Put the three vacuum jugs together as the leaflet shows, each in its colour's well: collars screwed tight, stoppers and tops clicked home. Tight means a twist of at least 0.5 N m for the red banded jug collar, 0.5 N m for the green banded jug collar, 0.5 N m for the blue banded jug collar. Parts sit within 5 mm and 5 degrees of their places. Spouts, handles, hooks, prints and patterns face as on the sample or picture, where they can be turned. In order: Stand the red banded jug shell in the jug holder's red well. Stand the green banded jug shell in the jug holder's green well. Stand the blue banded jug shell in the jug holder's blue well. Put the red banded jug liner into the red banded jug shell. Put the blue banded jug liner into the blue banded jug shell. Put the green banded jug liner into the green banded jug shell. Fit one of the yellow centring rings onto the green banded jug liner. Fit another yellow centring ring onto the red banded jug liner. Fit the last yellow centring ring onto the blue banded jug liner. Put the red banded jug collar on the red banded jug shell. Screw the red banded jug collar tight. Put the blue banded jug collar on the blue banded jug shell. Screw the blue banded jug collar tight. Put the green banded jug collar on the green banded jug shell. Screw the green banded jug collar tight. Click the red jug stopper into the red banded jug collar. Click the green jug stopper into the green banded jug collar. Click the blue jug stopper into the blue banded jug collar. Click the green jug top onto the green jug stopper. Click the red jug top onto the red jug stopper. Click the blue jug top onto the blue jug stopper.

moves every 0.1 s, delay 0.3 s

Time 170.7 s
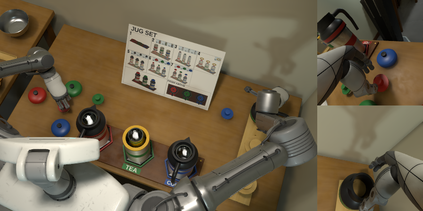C565 R611838407500600500576500565096t510495634i526607636m506607636r489543572e585725327 L394864422500600500442500582038t514476634i526422635m507422636r489456571e329771391

R499500499 L499500500
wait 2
R500502499
R500505499e500509501
R501510499e501516500
R501515499t500502500i500499500m500499500e502522498
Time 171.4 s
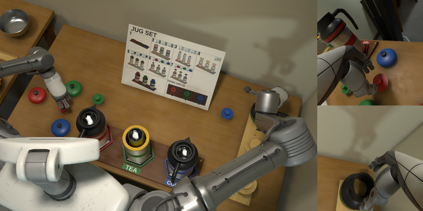C565 R611839408500600500576500566096t510495634i526607636m506607636r489543572e585726327 L393864422500600500442500582038t514476634i526422635m507422636r489456571e329771391

R501519498t501505500i500495500m500495500e502527498
R500518499t501508500i500492500m500492500e502528497
R500514499t502509500i500491500m500490500e500521499
R500509498t502510500i500490500m500490500e500516499
R500503499500500499500t500502500i500490500m501500500e499509501
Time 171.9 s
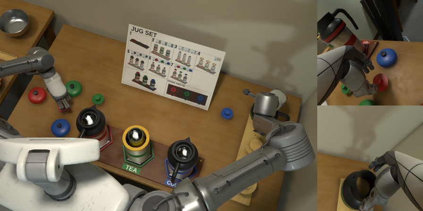C565 R612846408500600500576500566089t510499634i526603636m506604636r489543572e587736325 L393864422500600500442500582038t514476634i526422635m507422636r489456571e329771391

Rt500508501i500499500m500497500e499507501
Rt501525499i499492500m500490499r500500497
Rt503540495i498485500m499482497
Rt503543493i498480499m500479496r500500497
Rt503542493i498478499m500477496r500500497
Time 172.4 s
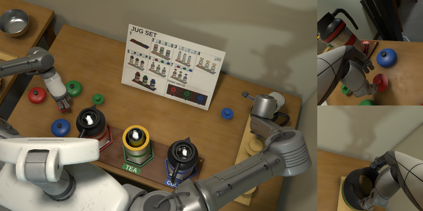C565 R612849408501600500576500566077t511504634i526596635m507598636r489543571e587740324 L393864422500600500442500582038t514476634i526422635m507422636r489456571e329771391

R500500498t503542492r500500497
R499495498t503542492r500500497
R499488498500499500500t503542492r500500497
R499475498500498500500t503542492r500501497e505488491
R497464498500496500500t503542492r500501497e506479488
